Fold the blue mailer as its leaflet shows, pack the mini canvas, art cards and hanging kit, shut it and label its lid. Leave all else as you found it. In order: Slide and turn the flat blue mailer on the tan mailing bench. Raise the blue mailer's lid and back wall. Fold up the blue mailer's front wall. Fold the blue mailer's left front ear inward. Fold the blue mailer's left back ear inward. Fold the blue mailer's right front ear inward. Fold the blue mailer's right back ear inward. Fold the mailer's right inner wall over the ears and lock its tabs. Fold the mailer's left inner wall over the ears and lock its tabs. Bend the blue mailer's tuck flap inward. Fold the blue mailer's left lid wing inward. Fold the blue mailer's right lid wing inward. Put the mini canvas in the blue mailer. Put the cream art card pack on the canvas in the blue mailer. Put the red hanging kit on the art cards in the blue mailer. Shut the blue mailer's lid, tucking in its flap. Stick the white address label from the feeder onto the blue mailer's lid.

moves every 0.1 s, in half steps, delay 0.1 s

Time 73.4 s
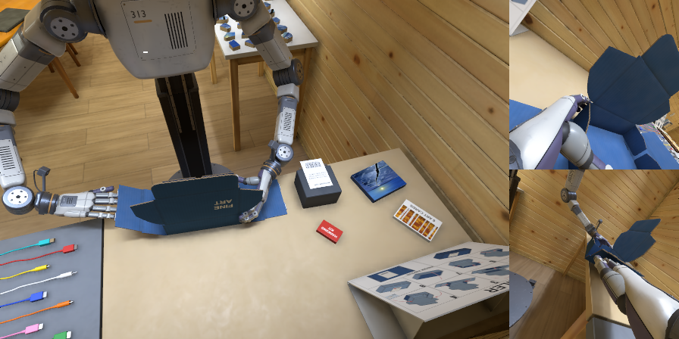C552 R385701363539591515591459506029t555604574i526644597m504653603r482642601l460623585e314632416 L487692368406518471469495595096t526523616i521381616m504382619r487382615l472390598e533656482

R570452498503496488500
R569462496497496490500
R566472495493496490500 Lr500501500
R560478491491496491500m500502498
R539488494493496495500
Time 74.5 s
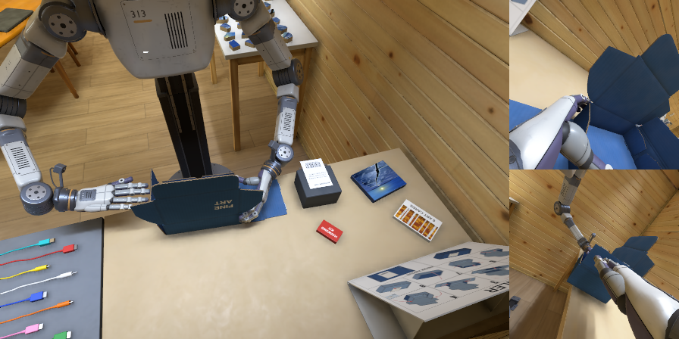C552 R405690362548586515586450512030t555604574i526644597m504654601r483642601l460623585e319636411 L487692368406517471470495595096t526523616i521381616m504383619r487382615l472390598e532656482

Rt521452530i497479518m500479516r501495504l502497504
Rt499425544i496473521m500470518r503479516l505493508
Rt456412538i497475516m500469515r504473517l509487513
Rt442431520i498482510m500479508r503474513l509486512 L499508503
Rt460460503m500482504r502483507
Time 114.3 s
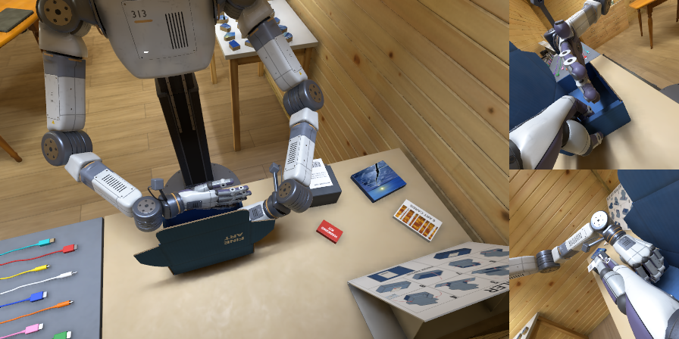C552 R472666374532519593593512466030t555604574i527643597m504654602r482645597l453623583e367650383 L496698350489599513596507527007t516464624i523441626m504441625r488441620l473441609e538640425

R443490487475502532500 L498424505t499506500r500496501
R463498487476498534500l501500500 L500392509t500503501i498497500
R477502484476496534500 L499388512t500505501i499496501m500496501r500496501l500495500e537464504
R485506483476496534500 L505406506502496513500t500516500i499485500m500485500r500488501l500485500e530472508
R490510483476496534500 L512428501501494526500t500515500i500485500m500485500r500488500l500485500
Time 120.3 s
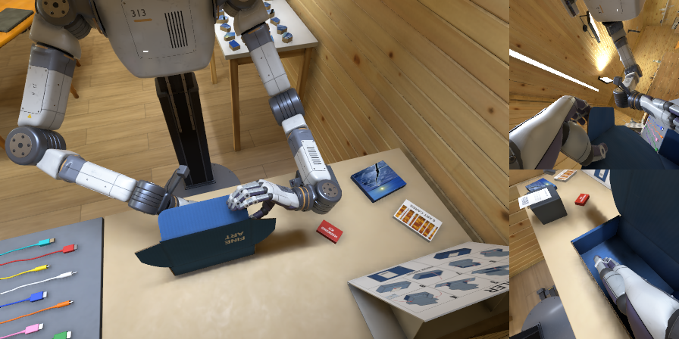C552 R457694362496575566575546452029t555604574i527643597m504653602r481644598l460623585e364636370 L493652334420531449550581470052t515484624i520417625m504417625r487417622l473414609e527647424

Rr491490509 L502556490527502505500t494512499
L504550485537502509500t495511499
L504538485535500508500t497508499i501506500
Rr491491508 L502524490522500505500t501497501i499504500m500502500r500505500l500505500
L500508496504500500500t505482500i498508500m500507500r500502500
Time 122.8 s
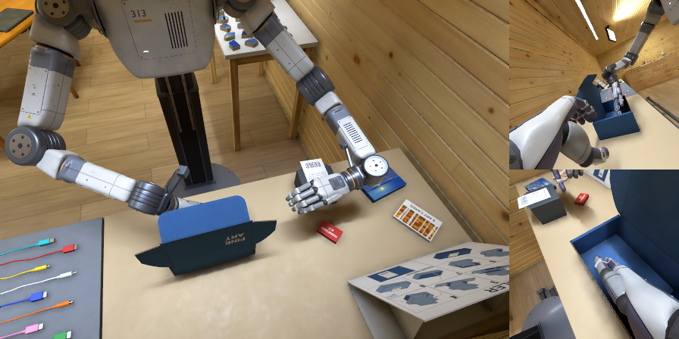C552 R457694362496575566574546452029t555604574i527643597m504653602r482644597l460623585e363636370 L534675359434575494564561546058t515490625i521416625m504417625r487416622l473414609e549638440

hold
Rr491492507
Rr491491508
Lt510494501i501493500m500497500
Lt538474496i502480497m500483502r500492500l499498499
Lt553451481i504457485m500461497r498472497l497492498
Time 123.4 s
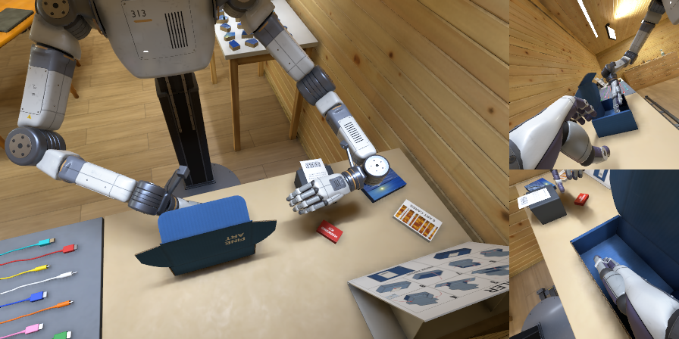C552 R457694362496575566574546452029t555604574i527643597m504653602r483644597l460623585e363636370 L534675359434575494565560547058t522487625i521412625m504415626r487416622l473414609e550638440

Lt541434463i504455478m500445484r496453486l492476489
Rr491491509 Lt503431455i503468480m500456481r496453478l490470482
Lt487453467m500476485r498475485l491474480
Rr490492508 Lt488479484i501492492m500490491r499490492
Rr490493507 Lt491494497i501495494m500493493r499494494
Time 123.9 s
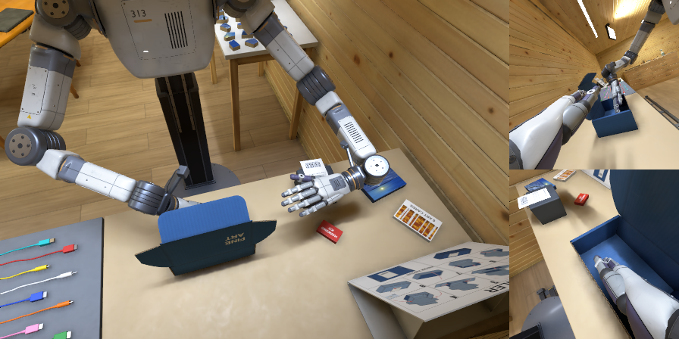C552 R457694362496575566574546451029t555604574i527643597m504653602r483644598l460623585e363636370 L534675359434575494565560547028t562400576i526361602m504353608r483361603l461380589e550638440

Rr490493506 L499502498502500499500t495497500l500498497
L501500502513498500500l500498497
L502496508529496500500l500499498
Rr490494504 L501492511538494500500
Rr490495503 L501490511542494500500t501500500
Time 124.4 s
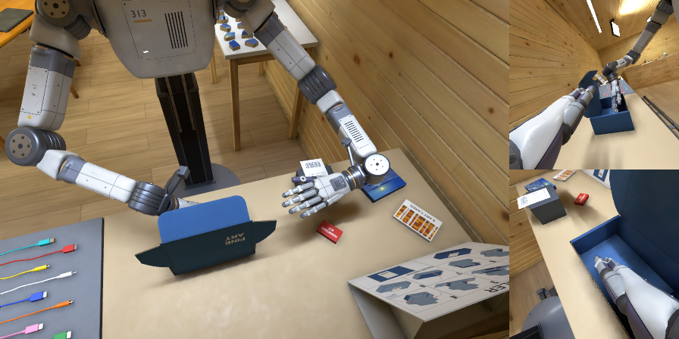C552 R457694362496575566574546452029t555604574i527643597m504653602r483643600l460623585e364636370 L535675360434575502564554555029t556396575i527357597m504347603r482355598l461378587e550637441

Rr490495503 L502490508542494500500t501500500l499498498e516482501
Rr490495502 L501488506542494500500e515480499
L499486503540494501500t498499500e511482495
Rr490495502 L500484500540494501500t499500500l500499498
Rr490494504 L500486496540494501500
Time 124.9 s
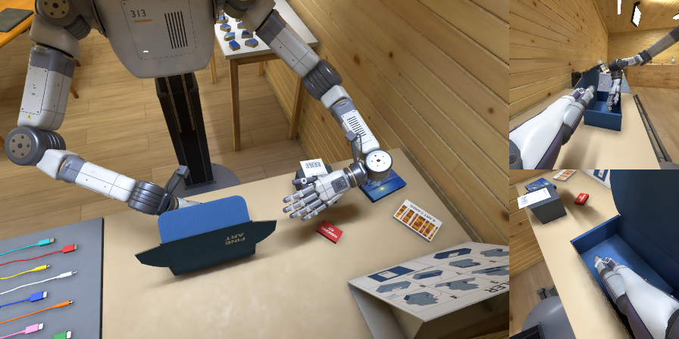C552 R457694362496575566574546452029t555604574i527643597m504653602r482645597l460623585e363636370 L534671363434570525560531574029t556396574i527357597m504347602r482355598l460377585e554633441

Rr490493505 L499488494540494501500l500501500
Rr490492506 L497488490540492501500l500501501
Rr490493506 L497488490540492501500
Rr490494506 L497492488540490505500
Rr490493506 L494492487536486510500
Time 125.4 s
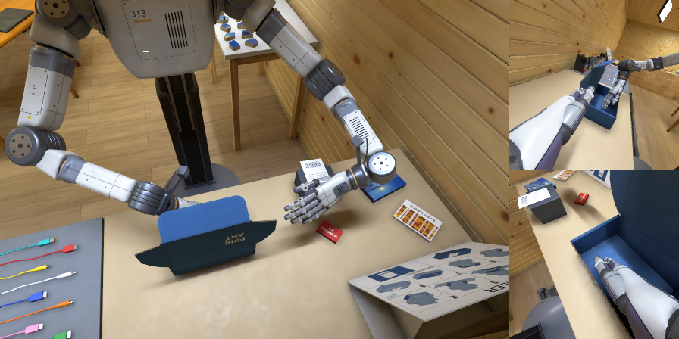C552 R457694362496575566574546452029t555604574i527643597m504653602r482644596l460623585e363636370 L534667363431558543555503583029t556396574i527357597m504347602r482355598l460377585e554630436

Rr490493507 L490494485533482513500
L487496482532480516500
R493516503r490493507 L486500480532478516500
Rr490492507 L486500476530478517500
Rr490492507 L487500473530478517500
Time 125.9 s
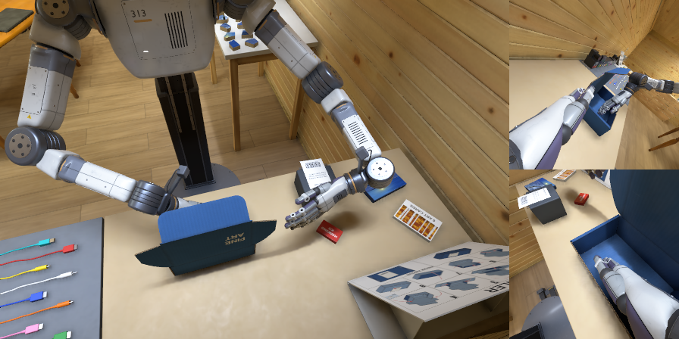C552 R457694362496575566574546452029t555604574i527643597m504653602r482645597l460623585e363636370 L530665360418535544541484590029t556396574i527357597m504347602r482355598l460377585e552630433

L486500471531478518500
Rr490492508 L484500472533478518500
L481502474532480516500e497504504
Rr490493507 L458502472523484511500
Rr490493506 L433504470512490507500
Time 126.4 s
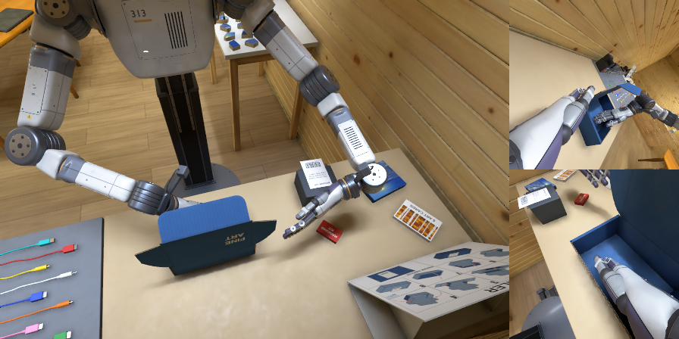C552 R457694362496575566574546451029t555604574i527643597m504653602r482645598l460623585e363636370 L525663353407512535529465589029t556396574i527357597m504347602r482355598l460377585e550632432

Rr490494505 L434504496
L460502532
L479504559
L480506565
L465510557499502498500
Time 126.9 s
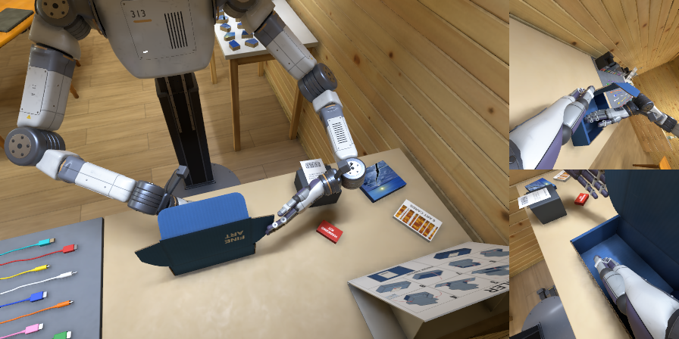C552 R457694362496575566574546452029t555604574i527643597m504653602r483645598l460623585e363636370 L513664358406509532527463589030t556396574i527357597m504346601r482355598l460377585e551637442

L453512545495502494500
L438510528492502493500i500501501
L429504509491502491500m500504505e499506521
Rr489493505 L425502487488500488500i500501502m501505506e496504500
L430502469485496483500m501505506
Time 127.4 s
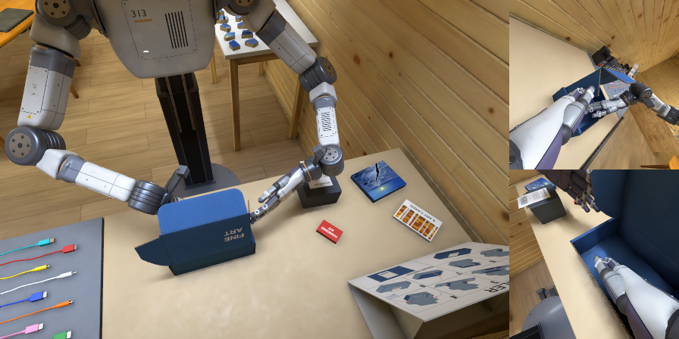C552 R457694362496575566574546451029t555604574i527643597m504653602r483645598l460623585e363636370 L500665366406517531524467591031t556396574i526357596m503344599r482355598l460377585e553639454

L435504456483492484500m502505506
Rr489493506 L440506444486486485500i500499500
Rr489492507 L455506444490484489500i500499499m503502502
L472506451495486494500
Rr489492507 L486504467497490499500
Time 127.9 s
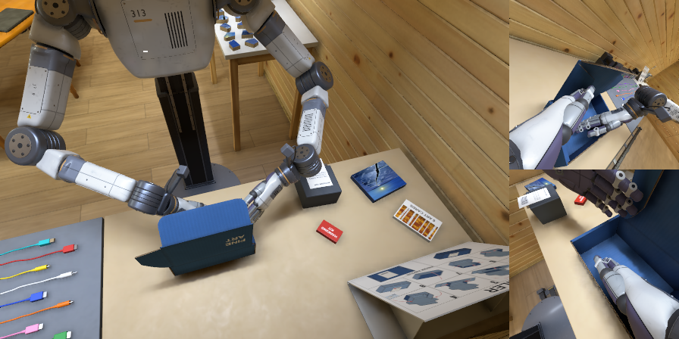C552 R457694362496575566574546452029t555604574i527643597m504653602r482645597l460623585e363636370 L486667355407532519511474596028t556396574i527357597m504351607r482355598l460377585e550641450

L498504486500496500500
Rr489492507 L519500517504508505500m501498498
L543498548510518511500m500497497
L566498564512522516500m500496496
Rr489493507 L574500562515518517500m499496495
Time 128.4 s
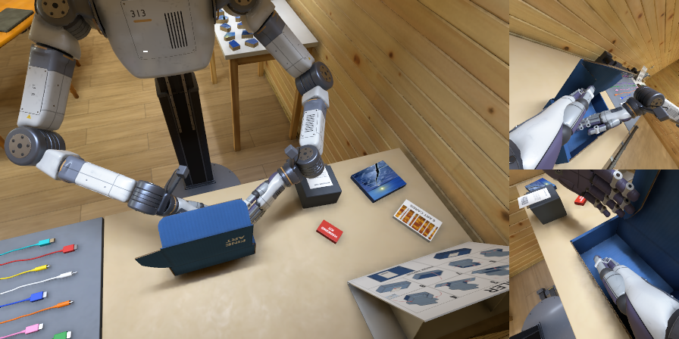C552 R457694362496575566575546452029t555604574i527643597m504653602r482645597l460623585e363636370 L490666359407527524516472595028t556396574i527356597m506350606r482355598l460377585e550641451

L560502551508514507500m499496495
L539506544497510495500m499498498
Rr490491508 L518506538487508482500m499500500
Rr490490508 L508508536482508476500
L506508537481508474500
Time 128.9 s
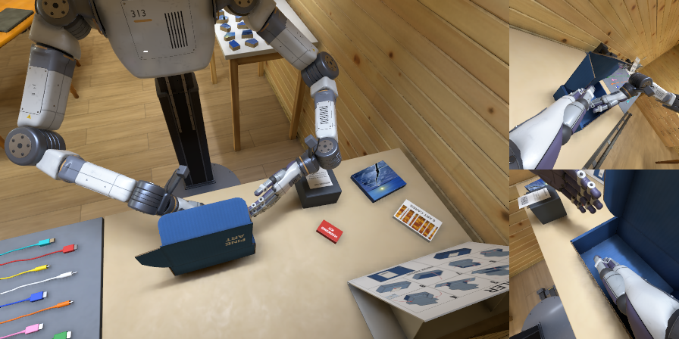C552 R457694362496575566575546452029t555604574i527643597m504653602r482645598l460623585e363636370 L501667372410530532524472593030t556396574i527356597m504346601r482355598l460377585e555637459

Rr489492506 L506508537481506474500
Rr489494505 L505506524487504482500
L503504510494502492500
hold
L500502496
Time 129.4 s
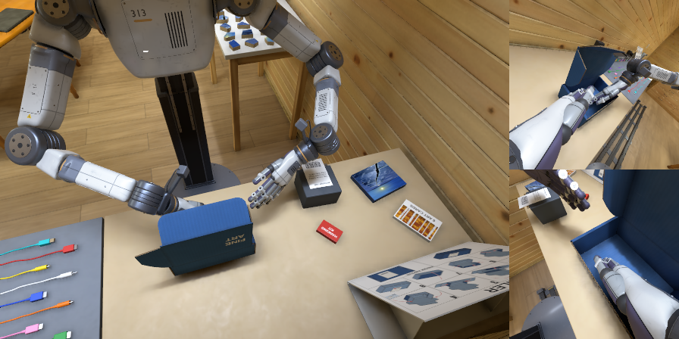C552 R457694362496575566574546452029t555604574i527643597m504653602r482645597l460623585e363636370 L502669378417547531524479595030t556396574i527356597m504347602r482355598l460377585e559633466

hold
R495502503
R495468503
R487432500513504505500r491493505
R472406493515510495500r499498501
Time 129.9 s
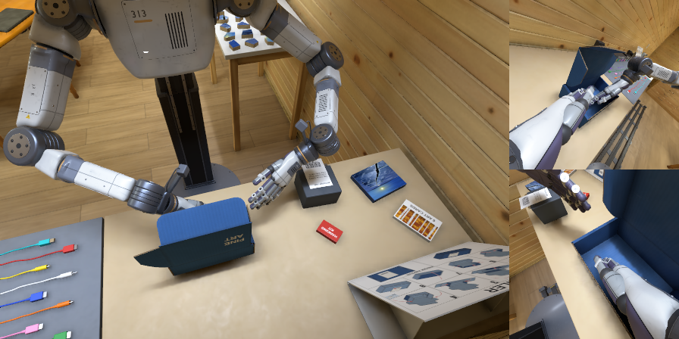C552 R456690363495573568573549453029t555604574i527643597m504653602r473640602l460623585e363636369 L502669378417546532524479595030t556396574i527356597m504347602r482355598l460377585e559633466

R453402489518516487500r506505496
R443404487519520480500r507506496
R435416480521520479500r507504497 L490498498500504496500e506492490
R428442470522520476500 L464494490505510482500e506490466
R418466457524520475500r502502497 L439490485508516470500e501492442
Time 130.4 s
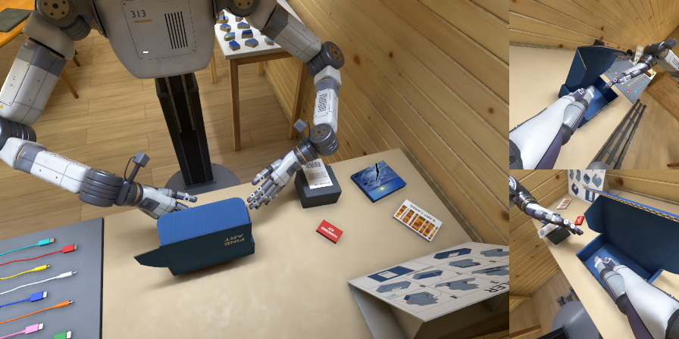C552 R445667360515562577573546449029t555604574i527643597m504653602r481644599l460623585e347629371 L501668378419548533525478594030t556396574i527356597m504347602r482355598l460377585e559632466

R409488453526520475500r501503497 L423488479508520465500e492498424
R403496449526520475500 L422492475508520465500
R401498450526520475500 L424498472509522467500
R407498449525518473500r500501498 L427506468509522467500
R414500446525518473500r500500499e483502519 L427516464509522467500
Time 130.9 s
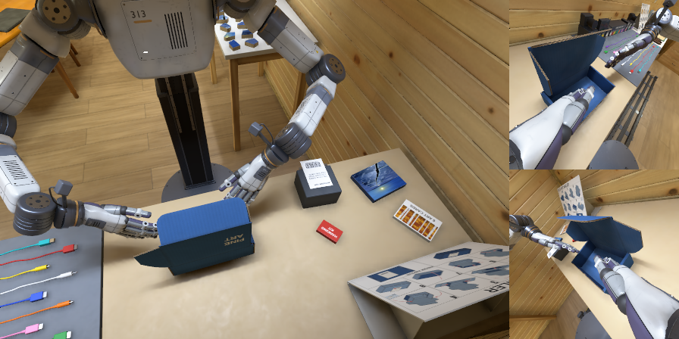C552 R422663348540539583573540445029t555604574i527643597m504653602r482646597l460623585e331627381 L484668373442565550532463587030t556396574i527356597m504347602r482355598l460377585e557632447

R429502434526518475500r500499501 L431526462508522470500
R452506410527516478500r500499501 L436538464507520472500
R486508396524514482500 L446558470506516480500
R518506394518512487500 L464582480
R533504411510510493500 L478596491
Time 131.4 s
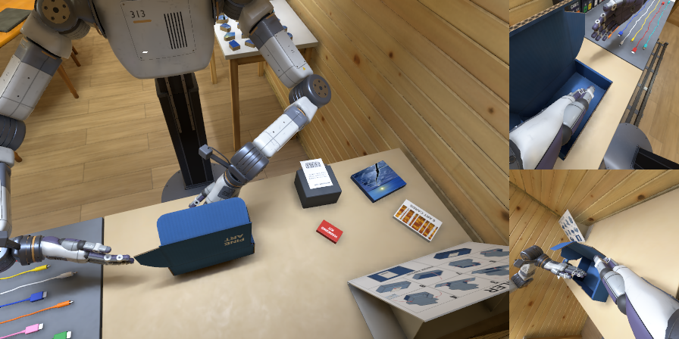C552 R410663327557512581573537443029t555604574i527643597m504653602r482645598l460623585e337631379 L469677365467572562536449578030t556396574i527356597m504347602r482355598l460377585e543634423

R527500449504506498500 L491584500
L496564502
R500500500 L498546501
L498530501
L499524503502500499500
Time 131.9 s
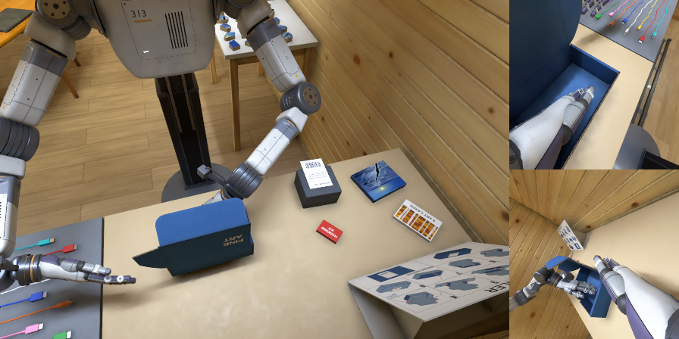C552 R415663318561508579572538441029t555604574i527643596m504653602r482645597l460623585e350631371 L467693364467573560536451579030t556396574i527356597m504347602r486354596l460377585e536640423

Lm500500501r496502502
Lr496503504
Lr495504505
Lm497500500
Lr494504504
R500502496 Lr493504505
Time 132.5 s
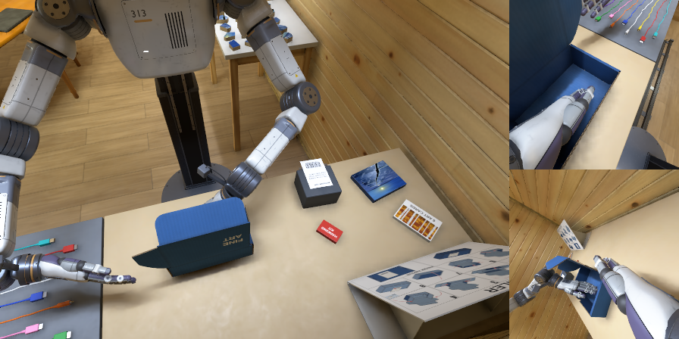C552 R415663318561509579572538441029t555604574i527643596m504653602r482645597l460623585e350631371 L467695363467575558536453581030t556396574i527356597m506346602r488353594l460377585e536641424

Lm497501501r492506506
R500502496 Lr492506507
Lm497501500r491507507
Lm497500499r491507507
Lm497501500r490507507
R504502498 Lr490507507
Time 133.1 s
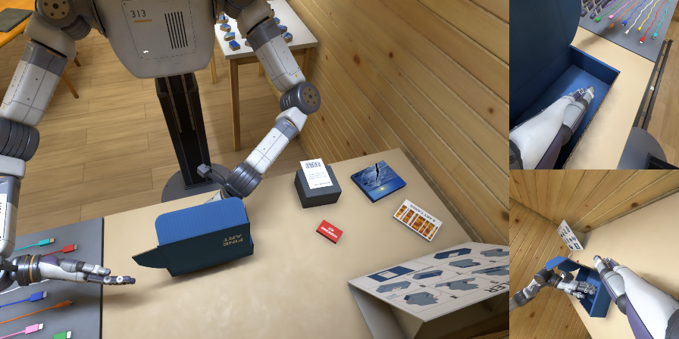C552 R414663318561509579572538441029t555604574i527643596m504653602r482645597l460623585e350631371 L466695363467575558536454581030t556396574i527356597m504347601r486353595l460377585e536641424

R528504507 Lm498502501r489507507
R557504517 Lm498501501r488508508
R546504536500498500500e481512520 Lm499500500r488508508
R509504551 Lm500499499r488509508
R483506561 Lm500499500r487509509
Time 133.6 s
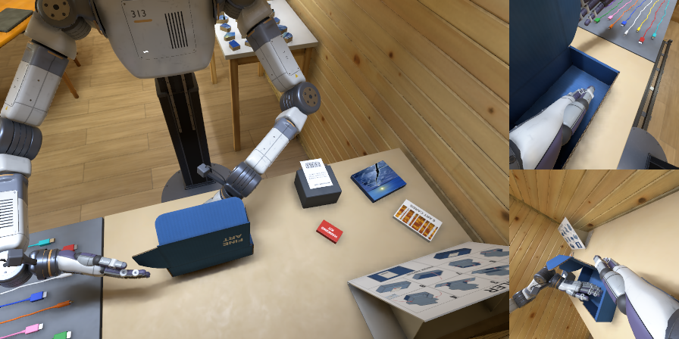C552 R422663323560509580572538442029t555604574i527643596m504653602r482645597l460623585e349633373 L466694363467575557537454581029t556396574i527356597m503347602r485354596l460377585e536641424

R483506566 Lm501500501
R498508565498500501500 L505514506r487510509
R515512564492498502500
R537510558488498503500i500500501 Lm501500500r487510508
R554504547487498502500i500499501m499496505
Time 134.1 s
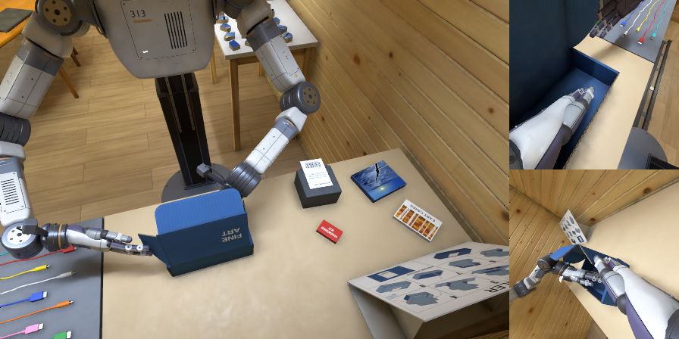C552 R421665339560512579572536440031t555604574i527644596m504656598r482645597l460623585e336635384 L466694363467575557537455581030t556396574i527356597m504347602r484355597l460377585e536641424

R568500532484500503500i500499501m500496505e501504502
R578500514478504506500m500495506e510502493 Lr487510508
R581502499477510507500m501495505e517504490 Lr487510509
R581506488480514505500m502496505e523510489
R567506479486516502500m503498502
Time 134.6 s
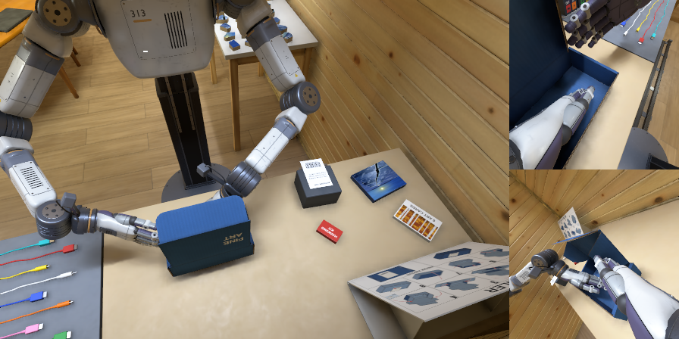C552 R438666344563528572567529431028t555604574i527643597m502651604r482645597l460623585e335636386 L466694363468575557537455581030t556396574i527356597m504347602r482355597l460377585e536640424

R550506474494514501500
R528504480498510501500m503501499
R511504490500504500500
R476500505505492497500m501503497
R437496517513482496500m501503497
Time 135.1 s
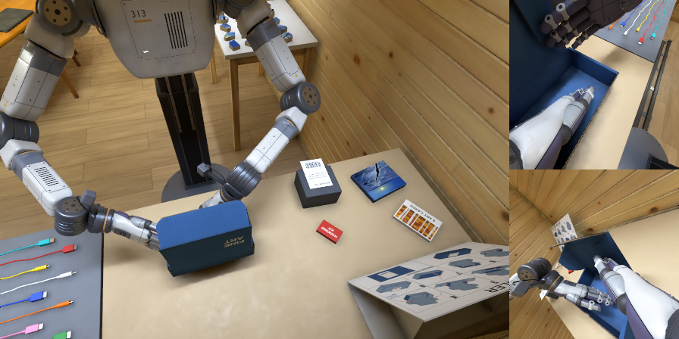C552 R446667341568531566561526425027t555604574i527643597m505649607r482645597l460623585e339637384 L466694363468576557537455581030t556396574i527356597m504347602r482355597l460377585e536641424

R410496516520478495500m500504496
R405498510522482494500m500504496
R423502510512486497500m500503496
R443506516495490503500m499501499 Lr488510508
R464506522479492508500m499500500
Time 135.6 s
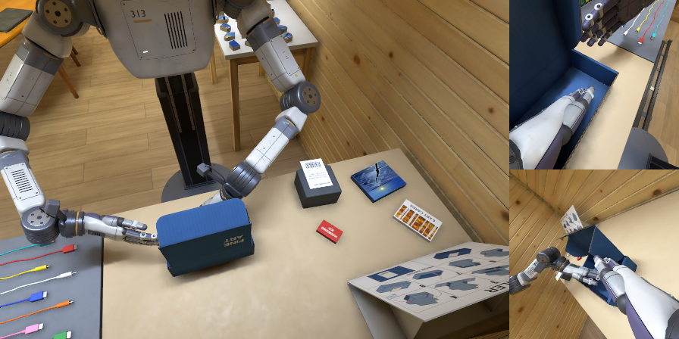C552 R426666345559521578571532438030t555604574i527643597m506654601r482645597l460623585e333635387 L466694363468576557537455581030t556396574i527356597m504347602r482355597l460377585e536641424

R472508525472492511500m499499501 Lr489511508
R475508527468492511500
R475508527468494511500e458466520
R483506519477496509500 Lr488509508
hold
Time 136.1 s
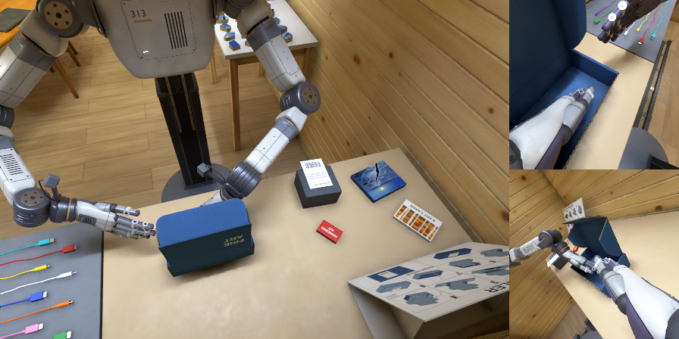C552 R419668352552545573573522435029t555604574i527643597m505653602r482645597l460623585e323629392 L466694363468576557537455581030t556396574i527356597m504347602r482355597l460377585e536641424

hold
Lr489511510
hold
Lr489511510
R501500497 L506514508
R488486497494494510500 L506486508
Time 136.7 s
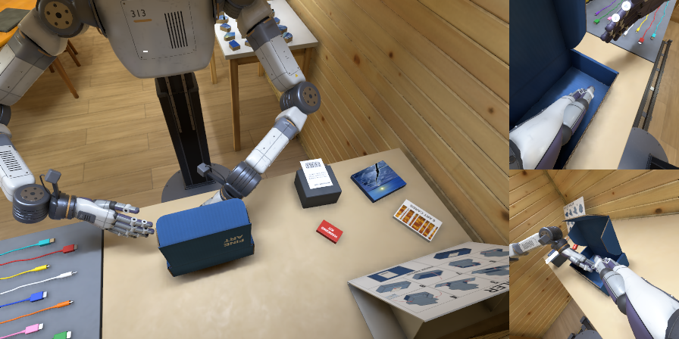C552 R418669353551546572573522435029t555604574i527643597m505653602r482645597l460623585e322627393 L466694363468576557537455581030t556396574i527356597m504347602r482355597l460377585e536640424

R471466499484488521500 L506450508
R458452500478484528500 L521424516508498498500e535468499
R456450505476484529500 L540414528497498499500r503496497
R456450505477484531500 L554418539494500501500r509492493
R459450502477482531500 L559422540492500502500r509492493
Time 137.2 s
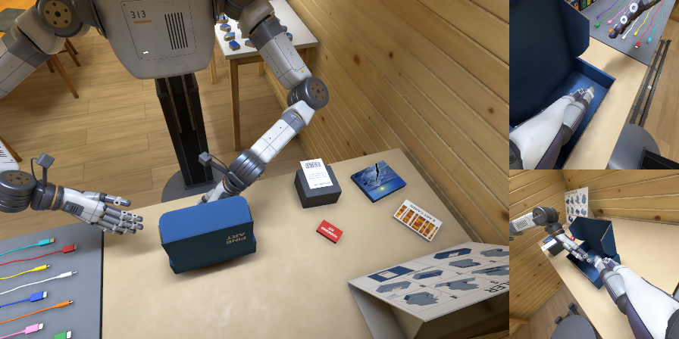C552 R411661352535563569575526439029t555604574i527643597m504653602r482645597l460623585e317617391 L470682366468575558536453580030t556396574i527356597m504347602r472364605l460377585e543636425

R458452496476482529500 L563428539491502495500r506495495
R459458493475482527500 L568434541490502489500
R458462487473482526500 L571438542492504484500
R459464484472480525500 L576440543493504481500
R457464480472480525500 L578444543492504479500
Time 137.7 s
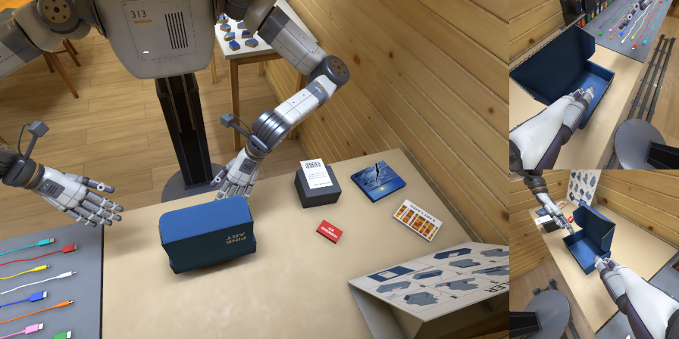C552 R399651351507582556576532443029t555604574i527643597m504653602r482645597l460623585e313607389 L487664376473581552534458584030t556396574i527356597m504347602r482355598l460377585e558626437

R458466478472480525500 L580446542492504479500
R459466475471480523500 L580446542492506479500
R460468477473482522500 L577446541492506479500
R473478484481488516500 L551464529496504487500
L524482513
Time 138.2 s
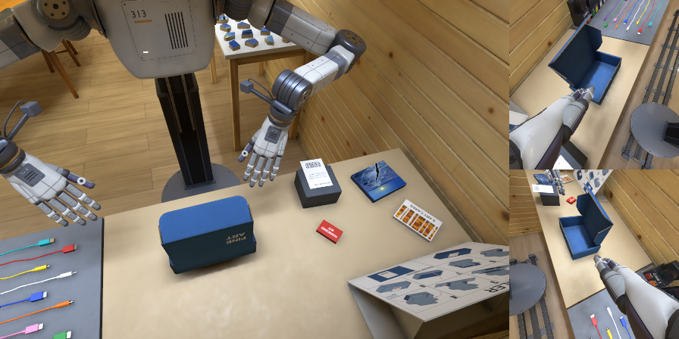C552 R388642345482592533578534448029t555604574i527643597m504653602r482645597l460623585e312602389 L507651387490588546530458586030t556396574i527356597m504347602r482355598l460377585e568612450

R496500497499498503500
R499502498
L499502498
hold
hold
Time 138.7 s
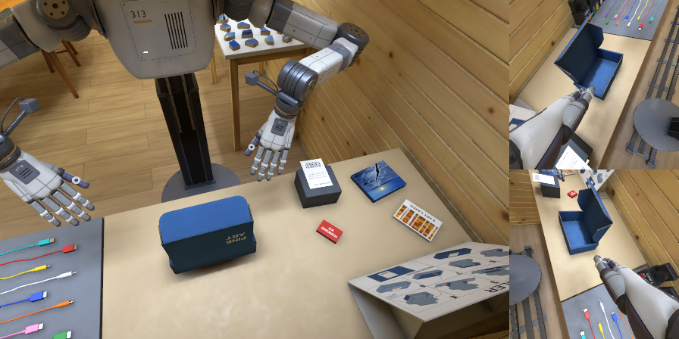C552 R386641343477593530578535449029t555604574i527643597m504653602r482645597l460623585e312601389 L510648388493589546529458586030t556396574i527356597m504347602r482355598l460377585e569610453

R502500504 L499500503
R502500504 L500500504
hold
hold
hold
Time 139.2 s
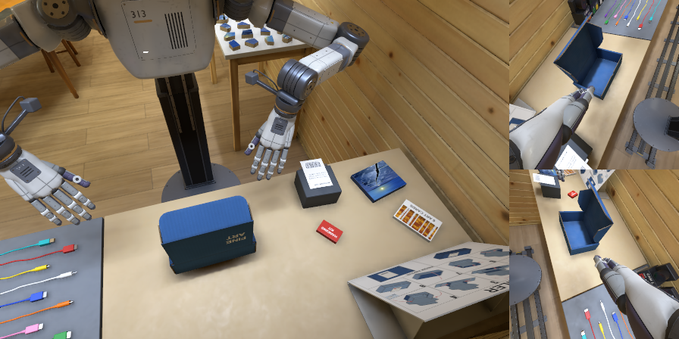C552 R386641344478593530578535449029t555604574i527643597m504653602r482645597l460623585e312601389 L510648389493589546529458586030t556396574i527356597m504347602r482355598l460377585e569610453

hold
hold
Lt514508503i499502502m500501501
Lt529536517i497506506m500505504r501502502l501500500
Lt522570533i496510508m500511505r503503502l503499500
Lt487595537i496508506m500516504r505510505l506498499
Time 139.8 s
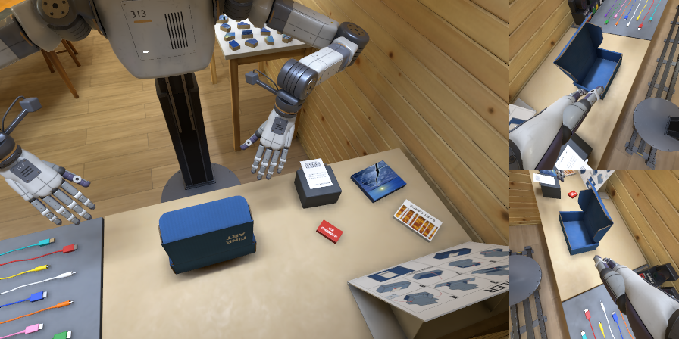C552 R386641344478593530578535449029t555604574i527643597m504653602r482645597l460623585e312601389 L510648389493589546529458586047t578417585i525361601m504351605r482356599l461377585e569610453

Lt443599519i497507504m500514501r504509504l508498499
Lt440570501l506499499
Lt460537490m500505500r501504501
Lt482516491
Lt493506494i500501500
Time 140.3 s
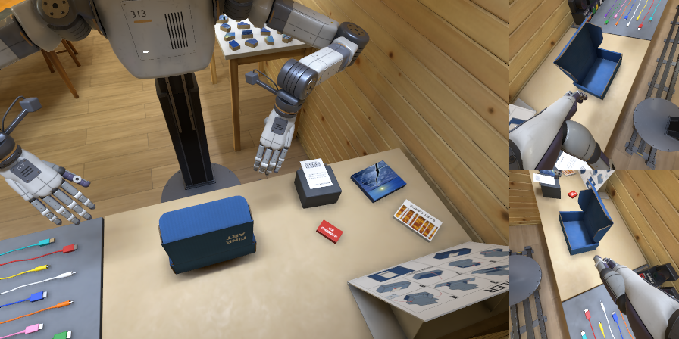C552 R386641344478593530578535449029t555604574i527643597m504653602r482645597l460623585e312601389 L510648389493589546529458586096t521533611i521370607m504369608r487368604l469376584e569610453

Rt501500500 Lt496502497
Rt511492504i499496505m500498502
Rt523467520i497485515m500487511r501495506l501499502 Lt499500499
Rt513438538i496476520m500470519r502487512l503496506
Rt479416544i496470520m499467517r504473519l507489512
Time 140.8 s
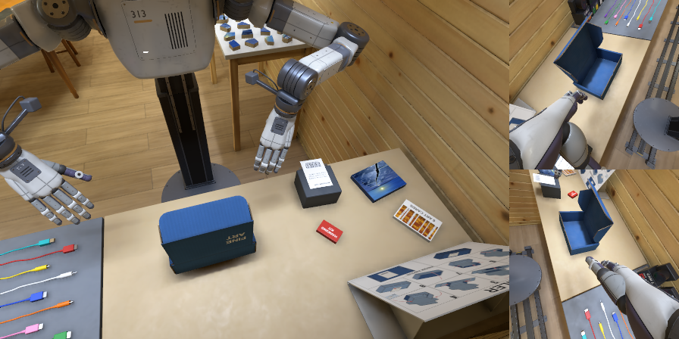C552 R386641344478593530578535449039t573585587i525634607m505645610r483642601l461622586e312601389 L510648389493589546529458586096t515536606i521371607m504369608r487369604l469375583e569610453

Rt441416529m499469511r504471517l509488512 L500500500499500498500
Ri498487506m500481505r503479510l508487510
Rt469472498r501488505
Rt490490497
Rt495496499r500498501l501498502
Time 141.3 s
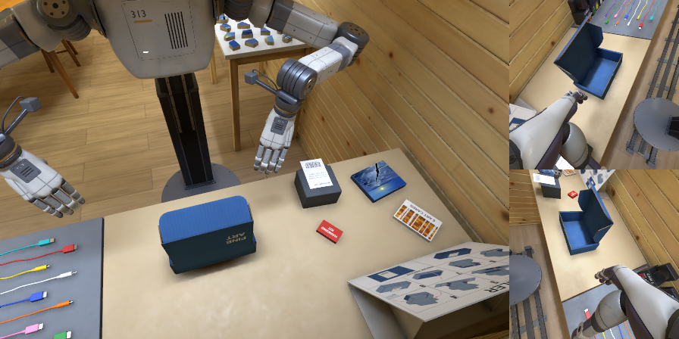C552 R386641344478593530578535449096t519490624i521606624m504607625r487608621l471605601e312601389 L510648389493589545529458586096t515536606i521371607m504369608r487369604l469375583e569610453

Rl501500501
L503500501t500497503i500503503m500504503r500504503l501502503
L537504502495490498500t500496505i500505504m500505504r500505505l501504504
L581508508488480494500i500504504r500505504l501503504
L612510511482472491500t500499501i501500500m499500500
